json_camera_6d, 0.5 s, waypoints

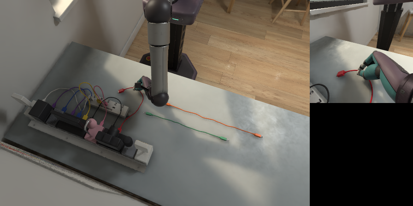R -103 -83 1132, -64 22 74, 17 -89 42, 0, tips 15 40 125, 16 53 126, 6 45 62, -10 43 56, -22 42 51. Base. Camera 1797, -1 -43 -90
{"arm": {"position": [-0.103, -0.083, 1.132], "rotation": [-0.749, -0.392, -0.535, 0.170, -0.893, 0.416], "gripper": 0.000, "thumb": [0.015, 0.040, 0.125], "index": [0.016, 0.053, 0.126], "middle": [0.006, 0.045, 0.062], "ring": [-0.010, 0.043, 0.056], "little": [-0.022, 0.042, 0.051]}, "base": [0.000, 0.000, 0.000]}

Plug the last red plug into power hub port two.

{"arm": {"position": [-0.099, -0.081, 1.142], "rotation": [-0.739, -0.432, -0.517, 0.230, -0.883, 0.409], "gripper": 0.000, "thumb": [0.017, 0.061, 0.117], "index": [0.021, 0.032, 0.118], "middle": [0.006, 0.045, 0.062], "ring": [-0.010, 0.044, 0.056], "little": [-0.022, 0.042, 0.051]}, "base": [0.000, 0.000, 0.000]}
